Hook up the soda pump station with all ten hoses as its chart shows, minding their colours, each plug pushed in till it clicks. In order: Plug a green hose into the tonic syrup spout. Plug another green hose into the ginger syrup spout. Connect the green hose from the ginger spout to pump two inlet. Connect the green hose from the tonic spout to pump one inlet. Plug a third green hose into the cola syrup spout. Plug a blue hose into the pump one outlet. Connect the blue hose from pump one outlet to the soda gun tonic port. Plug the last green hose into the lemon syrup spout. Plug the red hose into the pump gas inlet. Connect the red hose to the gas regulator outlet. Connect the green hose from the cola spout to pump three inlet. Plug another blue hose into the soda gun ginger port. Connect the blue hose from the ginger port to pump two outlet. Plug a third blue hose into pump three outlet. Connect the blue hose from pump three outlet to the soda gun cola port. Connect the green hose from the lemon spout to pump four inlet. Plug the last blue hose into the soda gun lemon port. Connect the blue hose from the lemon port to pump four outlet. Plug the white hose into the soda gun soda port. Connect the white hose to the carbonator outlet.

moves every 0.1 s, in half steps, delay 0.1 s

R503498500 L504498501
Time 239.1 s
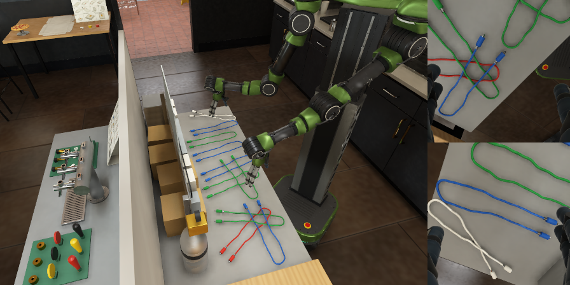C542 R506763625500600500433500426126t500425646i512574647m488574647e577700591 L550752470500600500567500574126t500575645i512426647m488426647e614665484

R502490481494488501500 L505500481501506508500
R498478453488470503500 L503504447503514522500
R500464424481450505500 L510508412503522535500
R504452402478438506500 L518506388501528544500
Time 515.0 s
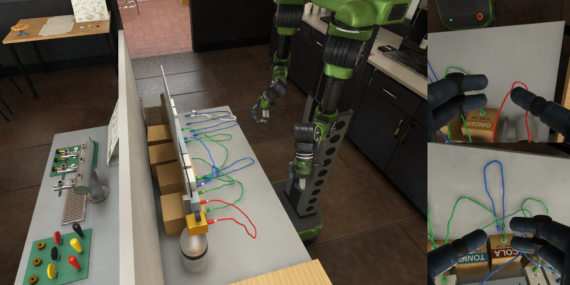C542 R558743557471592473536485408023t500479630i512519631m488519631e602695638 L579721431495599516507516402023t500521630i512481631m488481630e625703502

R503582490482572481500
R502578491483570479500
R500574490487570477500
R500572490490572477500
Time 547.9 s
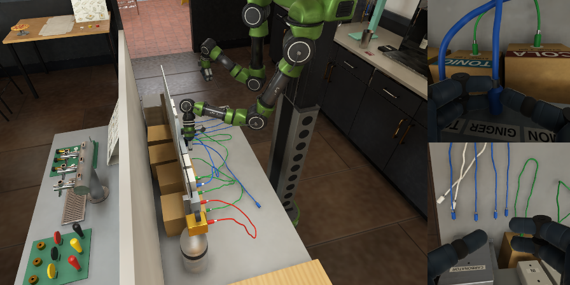C542 R486721647505598483543482411023t500480629i512519630m488519631e561703610 L463750521492599513516514402007t500509625i512486629m488485631e549697513

L472496491
hold
hold
L490498497
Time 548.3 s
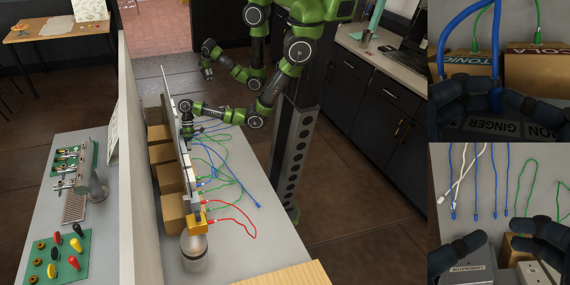C542 R487721647505598483543483411023t500480629i512519630m488519631e561703610 L462750521491599513516514402007t500509625i512486629m488485631e547697513

L497498498i500512494
L498500499t500492495i500508496m500512493
Lt500502501i500501500m500503497
Lt500510504i500496502m500497500
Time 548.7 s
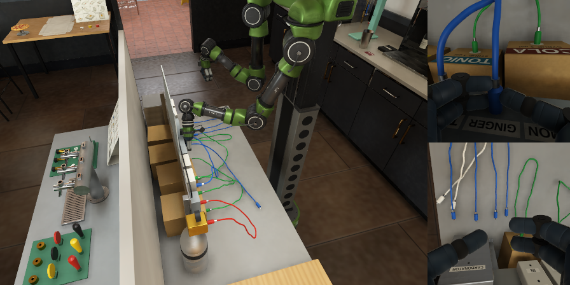C542 R486721647505598483543482411023t500480629i512519630m488519631e560703610 L462750521491599513516514402008t500510626i512486629m488484631e549697513

Lt500511504i500495502m500496500
L500500497t500510503i500495501m500496500
Lt500504501i500496501m500498500
Li500498500
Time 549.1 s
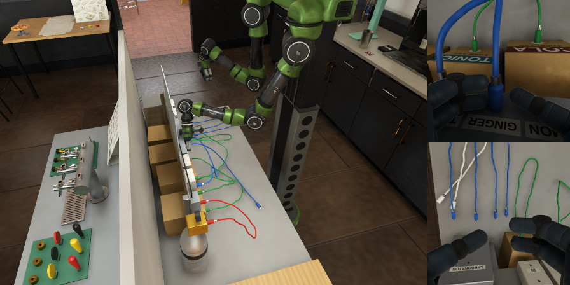C542 R485722647505598483543482411023t500480629i512519630m488519631e560703609 L461750520491599513516514402024t500521630i512480631m488480631e548697513

Lt500499500i500501500
Li500501500
hold
hold
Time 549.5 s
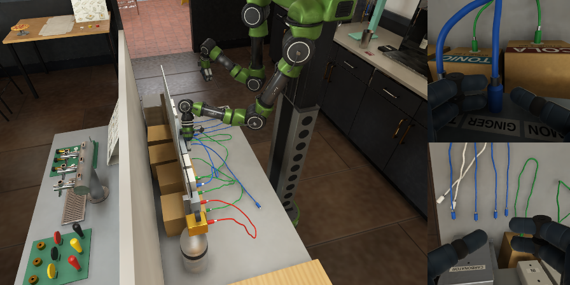C542 R486722647505598483543482411023t500480629i512519630m488519631e561703609 L462750520491599513516514402023t500520630i512480631m488480631e548697513

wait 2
L503496500
L502480497
L506462495
L537448498500500503500
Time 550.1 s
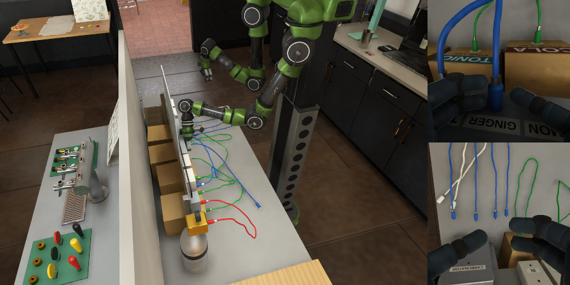C542 R486722647505598483543482411023t500480629i512519630m488519631e561703609 L461748520491599513516514402023t500520630i512480631m488480631e548697513

L574444499500500507500
L605454482499488517500
L617468459499474527500
L622480437501458531500
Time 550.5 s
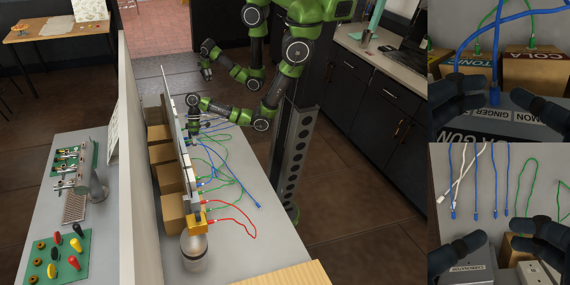C542 R486722647505598483543482411023t500480629i512519630m488519631e561703609 L474739519483598512519515403023t500520630i512480631m488480631e566702510

L619486427503450532500
L615490422505444529500
L614492424506442525500
L611490424509438522500
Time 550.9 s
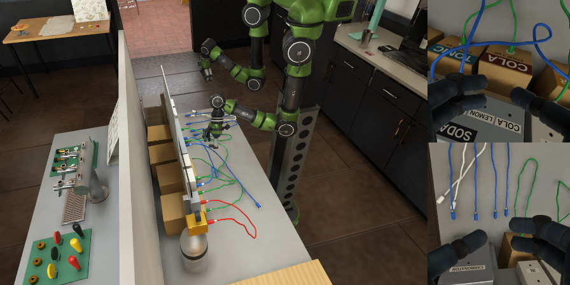C542 R486721647505598483543482411023t500480629i512519630m488519631e561703610 L494737506462592505544523413023t500520630i512480631m488480631e593703504

L613490425509436517500
L613490425511432516500
L613490425510430513500
L610490426509428512500
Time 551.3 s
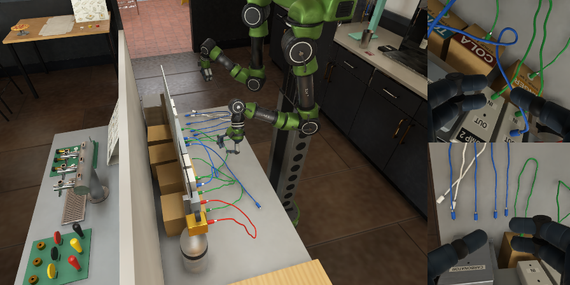C542 R486721647505598483543482411023t500480629i512519630m488519631e560703610 L512735494452588494568533434023t500520630i512480631m488480631e611699504

L603490425508430509500
L573490425505434509500
L535492421503438510500
L489494413497440513500
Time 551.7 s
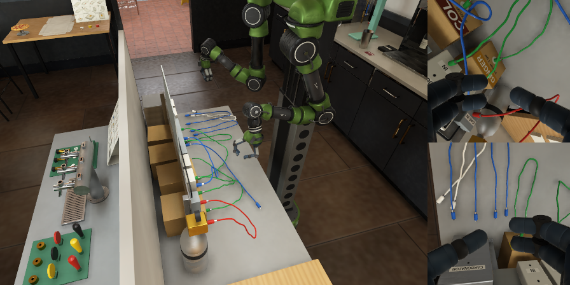C542 R486721647505598483543483411023t500480629i512519630m488519631e561703610 L531733479452585476587542475023t500520630i512480631m488480631e624692518

L464502406497440513500
L466526416504444508500
L490556434512450501500
L518588463520462490500
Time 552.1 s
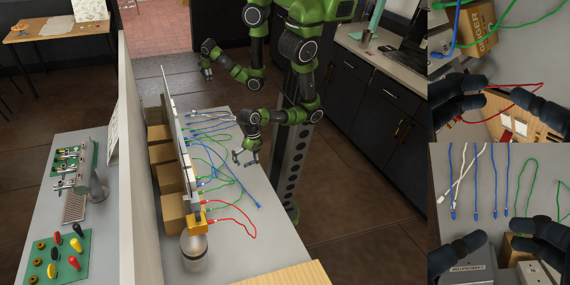C542 R486721647505598483543482411023t500480629i512519630m488519631e561703610 L527734465457582461588548504023t500520630i512480631m488480631e612697520

L537606488525474484500
L552614505529482479500
L559614512527484478500
L566612516527486475500
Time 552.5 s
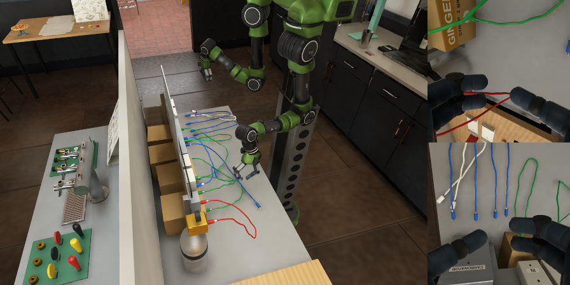C542 R486721647505598483543483411023t500480629i512519630m488519631e561703610 L534754461473591468589536529023t500520630i512480631m488480631e604699522

L571608516525488474500
L581600517524490476500
L582596518524490476500
L563604513522490474500
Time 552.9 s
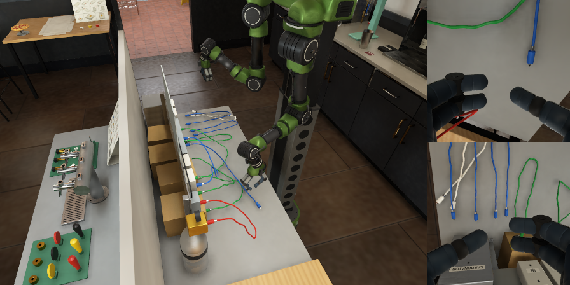C542 R486721647505598483543483411023t500480629i512519630m488519631e561703610 L545772464488597480590520539023t500520630i512480631m488480631e601700523

L532614507520490475500
L510610500513494483500
L501592498
L500558500
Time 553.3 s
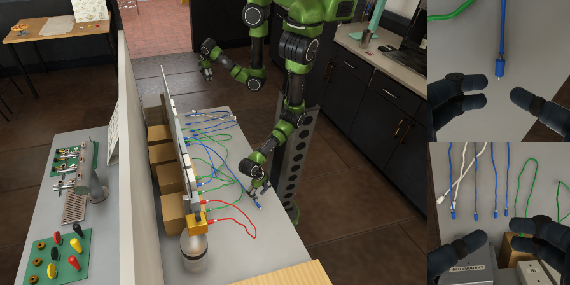C542 R486721647505598483543483411023t500480629i512519630m488519631e561703610 L553794466503600493589501546023t500520630i512480631m488480631e591702516

hold
L503504502500500500500
hold
hold
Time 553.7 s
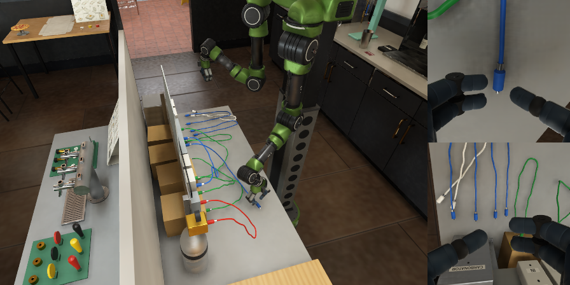C542 R486721647505598483543483411023t500480629i512519630m488519631e561703610 L553799466504600493589500546023t500520630i512480631m488480631e590703515

L501518498
L501536498
L502544501
L502540501
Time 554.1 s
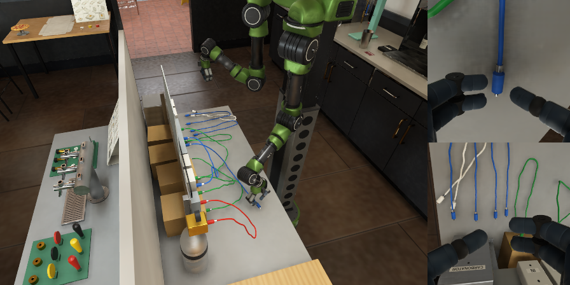C542 R486721647505598483543483411023t500480629i512519630m488519631e561703610 L553803466504600493589500546023t500520630i512480631m488480631e588703513

L502534501
L502528501
L503518502
hold
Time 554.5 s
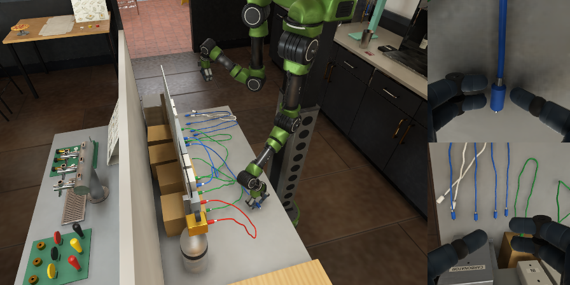C542 R486721647505598483543483411023t500480629i512519630m488519631e561703610 L553809466504600494589500546022t500520629i512480631m488480631e586703511

hold
Lt500496501i500505500m500505500
hold
Lt500496501i500505500m500505500
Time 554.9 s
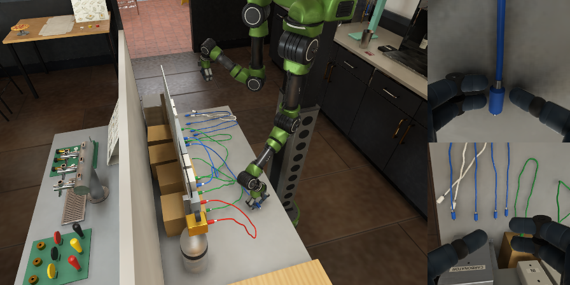C542 R486721647505598483543483411023t500480629i512519630m488519631e561703610 L554809467504600494589499546018t500518629i512483630m488482631e586703511

Lt500496501i500505500m500505500
Lt500496501i500505500m500505500
Lt500502501i500505500m500500499
Lt500497499i500502499m500504498
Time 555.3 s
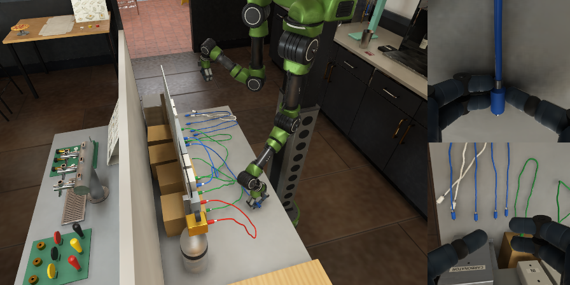C542 R486722647505598483543482411023t500480629i512519630m488519631e561703610 L554809467504600494589499546011t500514629i512487631m488486632e586703511

Lt500490493i500507495m500509494
Lt500483488i500511493m500514492
Lt500482488i500513492m500515491
hold
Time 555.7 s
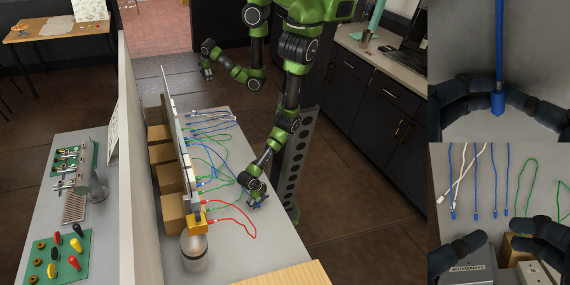C542 R486721647505598483543483411023t500480629i512519630m488519631e561703610 L553809467504600494589500546008t500513627i512489629m488487630e586703511

L501500498
hold
hold
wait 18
L502490501
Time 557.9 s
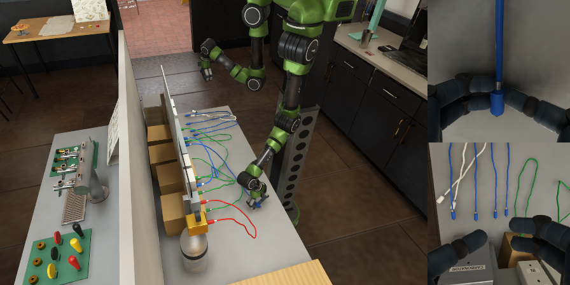C542 R486721647505598483543483411023t500480629i512519630m488519631e561703610 L553809466504600493589500546007t500512627i512489629m488487630e586703511

L500480500
L500466500500502500500
L500454500500506500500
L499424502500520500500
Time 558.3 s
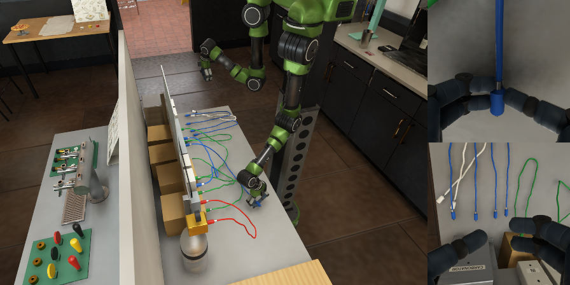C542 R486721647505598483543483411023t500480629i512519630m488519631e561703610 L553804466504600493590500545007t500512627i512489629m488487630e588703513

L494396501499536502500
L492376501498548503500
L489370501496552505500
L474374498494554508500
